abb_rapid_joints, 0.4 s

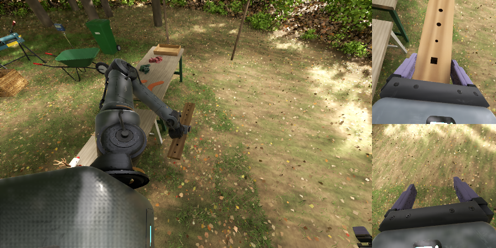R joints 39 7 -20 83 -27 -65 -132, 732 -101 1354, 75 16 -64, 10 -99 -13, 94. L joints 64 102 -115 127 -27 -67 -22, 246 587 1195, 28 65 -71, 92 -40 -1, 82. Torso joints 763. Base. Head 80 52. Camera 173 74 1889, 11 60 -79, 98 -18 0
T_ROB_R: MoveAbsJ [38.8,6.7,-19.8,83.1,-27.2,-64.9,-132.3], vmax, fine, tool0;
T_ROB_R: g_MoveTo 94.0;
T_ROB_L: MoveAbsJ [63.7,102.0,-114.5,127.3,-27.4,-66.8,-22.0], vmax, fine, tool0;
T_ROB_L: g_MoveTo 81.9;
Set_torso [763.0];
Set_base [0.0,0.0,0.0];
Set_head [79.9,52.1];

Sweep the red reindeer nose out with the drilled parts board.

T_ROB_R: MoveAbsJ [38.8,6.7,-19.8,83.1,-27.1,-64.9,-132.3], vmax, fine, tool0;
T_ROB_L: MoveAbsJ [63.7,102.1,-114.4,127.5,-27.3,-67.0,-22.1], vmax, fine, tool0;
T_ROB_L: g_MoveTo 71.9;
Set_base [4.3,-1.1,0.0];
